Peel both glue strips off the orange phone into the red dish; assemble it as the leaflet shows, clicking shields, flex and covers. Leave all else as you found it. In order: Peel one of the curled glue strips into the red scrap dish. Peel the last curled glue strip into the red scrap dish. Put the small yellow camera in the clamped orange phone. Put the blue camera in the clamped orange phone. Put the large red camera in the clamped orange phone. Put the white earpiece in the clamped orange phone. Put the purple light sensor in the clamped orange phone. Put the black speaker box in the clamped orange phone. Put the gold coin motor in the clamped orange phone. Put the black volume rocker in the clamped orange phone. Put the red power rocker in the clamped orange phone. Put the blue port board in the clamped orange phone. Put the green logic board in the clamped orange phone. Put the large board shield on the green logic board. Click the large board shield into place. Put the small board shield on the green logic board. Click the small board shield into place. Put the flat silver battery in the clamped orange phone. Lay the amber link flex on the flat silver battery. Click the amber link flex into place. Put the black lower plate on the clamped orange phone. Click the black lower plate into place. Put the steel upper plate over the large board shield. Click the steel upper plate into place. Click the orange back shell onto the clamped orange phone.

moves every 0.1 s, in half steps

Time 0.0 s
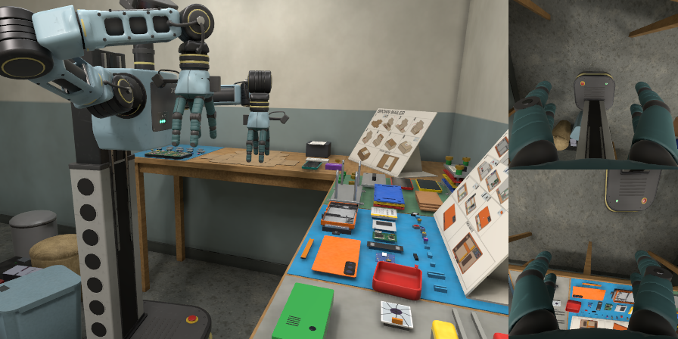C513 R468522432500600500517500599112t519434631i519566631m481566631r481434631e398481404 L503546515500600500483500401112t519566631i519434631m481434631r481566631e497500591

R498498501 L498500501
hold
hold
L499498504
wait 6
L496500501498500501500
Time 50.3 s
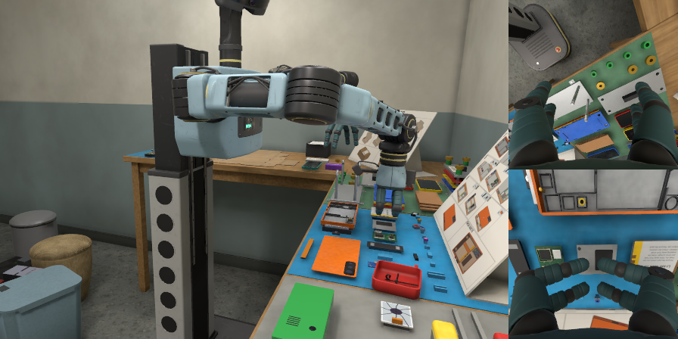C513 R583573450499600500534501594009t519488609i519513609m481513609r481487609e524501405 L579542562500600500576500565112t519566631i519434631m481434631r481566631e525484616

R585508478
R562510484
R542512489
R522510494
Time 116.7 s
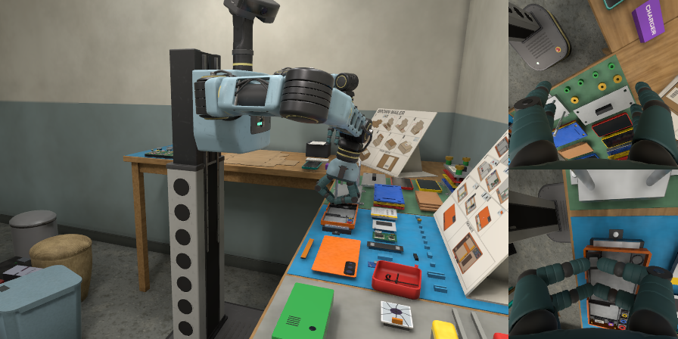C513 R555575480481598507592521467007t519489610i519512610m481506608r481493608e523501416 L586542586500600500576500565112t519566631i519434631m481434631r481566631e532485640

R498510499
R498512499
hold
Rt500503498i500495497m500499499r500501499
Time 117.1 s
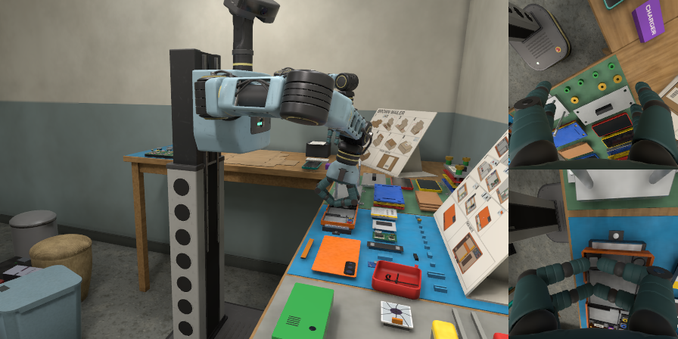C513 R555577481480598507592521467007t519489610i519512610m481506608r481493608e523502417 L586542586500600500576500565112t519566631i519434631m481434631r481566631e532485640

Rt500501500i500498499
Rt500499500i500501500m500501500r500499500
R498500499t500496500i500504500m500503500r500497500
Rt500495500i500506500m500505500r500495500
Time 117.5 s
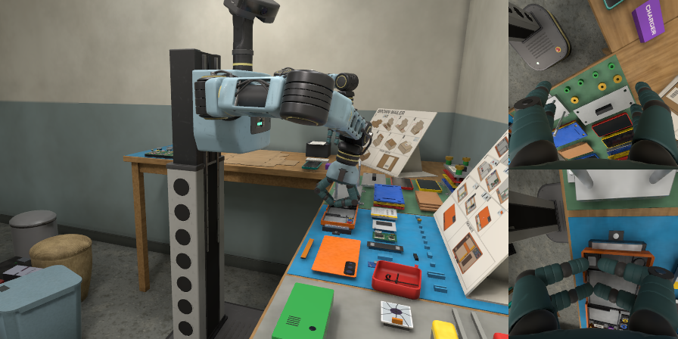C513 R555577481481598507592521467009t519488610i519513610m481508608r481492608e523502417 L586542586500600500576500565112t519566631i519434631m481434631r481566631e532485640

Rt500497500i500503500m500506501r500494501
Rt500499499m500505501r500495501
Ri500499499m500504501r500496501
hold
R499496498
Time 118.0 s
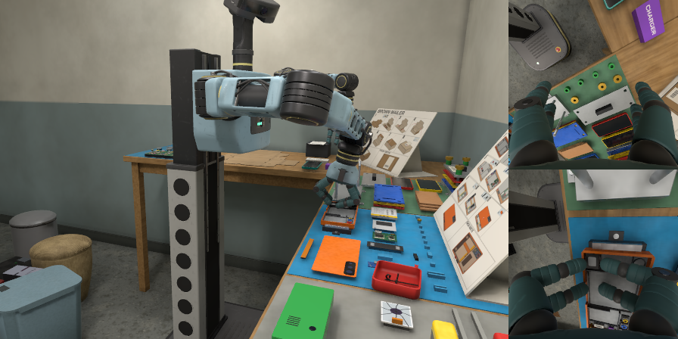C513 R555577481481598507592521467015t519485609i519516609m481514609r481486609e523502417 L586542586500600500576500565112t519566631i519434631m481434631r481566631e532485640

R499492498
R501486498
R501482498
R501480498
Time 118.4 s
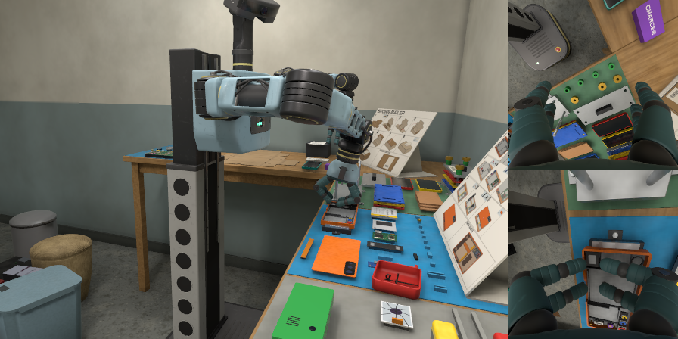C513 R555575480481598507592521467015t519485609i519515609m481515609r481485609e523501416 L586542586500600500576500565112t519566631i519434631m481434631r481566631e532485640

R501482498
R501488498
hold
hold
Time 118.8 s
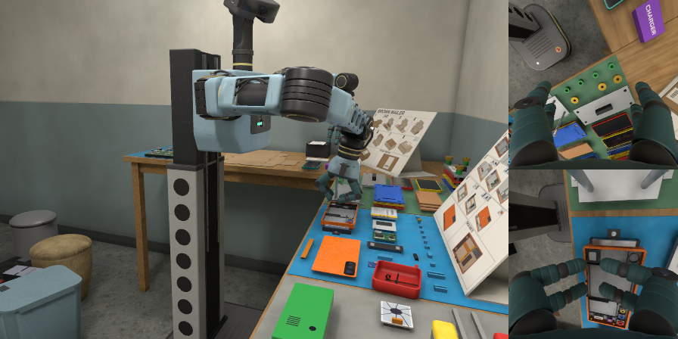C513 R556573480481598507592521467015t519485609i519515609m481515609r481485609e523501416 L586542586500600500576500565112t519566631i519434631m481434631r481566631e532485640

hold
R510490494500506500500
R524484488501512498500t500502499i500497499m500497499r500503499e501488502
R548480478499530496500t500501500i500499500m500500501r500500501
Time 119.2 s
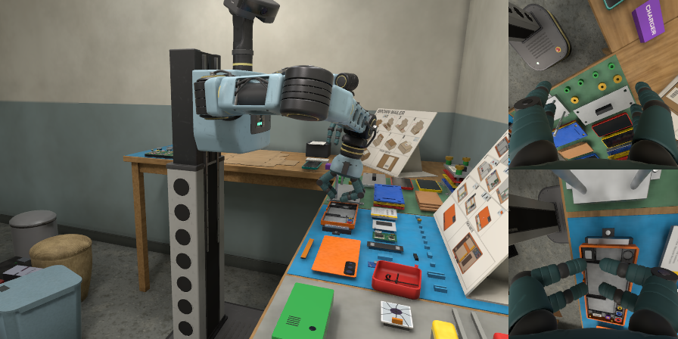C513 R558572479481598508591520464013t519486609i519514609m481514609r481486609e523500416 L586542586500600500576500565112t519566631i519434631m481434631r481566631e532485640

R571482468496546493500t500502499i500497499m500498499r500502499
R597490456493568488500t500500501i500500501m500500501r500500501
R616498449489580487500t500501500i500498499m500497499r500503499
R625506445487588486500i500500501m500500501r500500501e526496528
